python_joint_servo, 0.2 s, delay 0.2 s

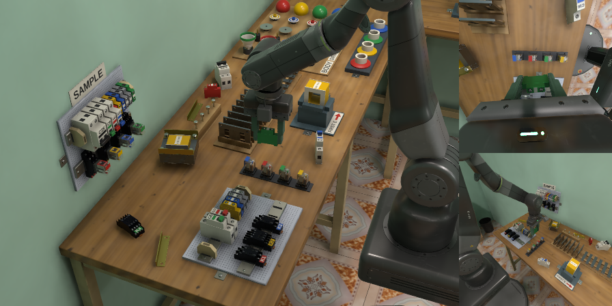R joints 2 26 101 0 53 -97, 461 -78 152, -1 0 -100, -100 -10 1, 51. Torso joints 465. Base. Camera 62 1037 1058, 32 -71 -63, -92 -39 -3
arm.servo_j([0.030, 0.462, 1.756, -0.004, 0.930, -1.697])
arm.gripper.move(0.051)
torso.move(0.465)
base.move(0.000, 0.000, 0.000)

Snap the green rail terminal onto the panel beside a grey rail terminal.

arm.servo_j([-0.168, 0.556, 1.711, 0.019, 0.874, -1.416])
arm.gripper.move(0.041)
